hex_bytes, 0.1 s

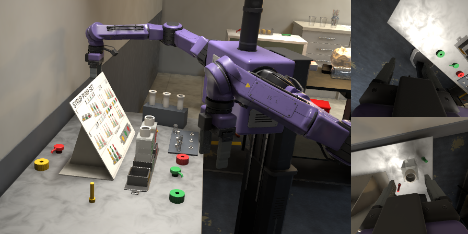R -323 515 1805, 0 100 0, 6 0 100, 79. L 130 443 931, 0 100 0, -44 0 90, 74. Base. Camera 705, 3 35 94, 100 -8 0

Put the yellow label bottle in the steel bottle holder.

7F580E85D8017FF8212A280080080080080080037C800800800
